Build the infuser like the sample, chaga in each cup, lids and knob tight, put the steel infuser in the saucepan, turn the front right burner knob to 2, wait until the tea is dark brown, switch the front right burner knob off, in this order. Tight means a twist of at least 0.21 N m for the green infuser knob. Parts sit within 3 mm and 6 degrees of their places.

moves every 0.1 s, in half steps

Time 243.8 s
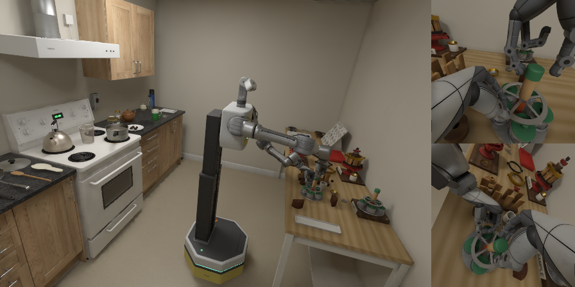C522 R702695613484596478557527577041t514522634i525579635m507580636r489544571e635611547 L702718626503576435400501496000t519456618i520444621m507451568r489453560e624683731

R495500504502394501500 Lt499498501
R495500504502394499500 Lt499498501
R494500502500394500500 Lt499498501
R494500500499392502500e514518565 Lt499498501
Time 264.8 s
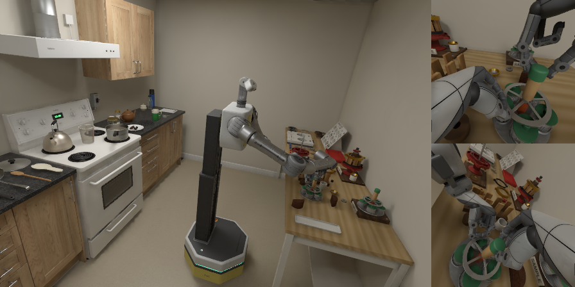C522 R703696612500600500570500572019t515530633i524568635m507561633r489547560e624638536 L702718627503576435400501496000t519457618i521445620m507451568r489453560e624683731

Rt501511497i499493498m500498499 Lt499497501
Rt500499500i499500500m500501500 Lt499497501
Ri499501500 Lt499497501
R499498502i499501500m500501500 Lt499497501
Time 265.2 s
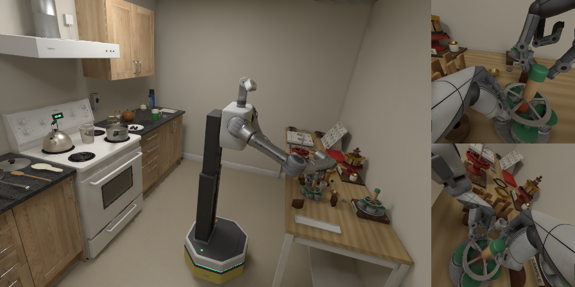C522 R704696612500600500570500571024t515526634i524570636m506562633r489547560e624638536 L702718626503576435400501496000t519457618i521445620m507451568r489453560e624683731

Rt500501500i499501500m500501500 Lt499497501
Rt500500499i499503500m500503500 Lt499497501
Rt500497499i501506500m501511501r500499503 Lt499497501
Rt499494500i502509500m501518502r500497506 Lt499497501
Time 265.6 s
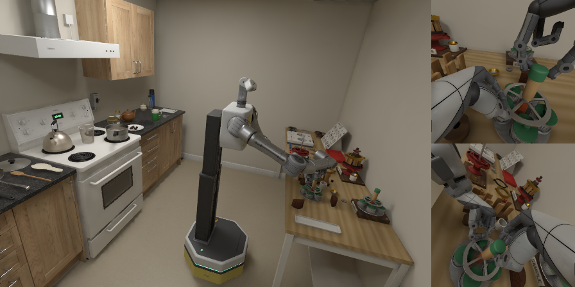C522 R703696612500600500570500572033t514523633i524575636m507570634r489546562e624638536 L702718626503576435400501496000t519457618i521445620m507451568r489453560e624683731

Rt499492500i502509499r500497507 Lt499497501
Rt499496501i501505500r500498507 Lt499497501
Rt500500501 Lt499497501
Rr500500503 Lt499497501
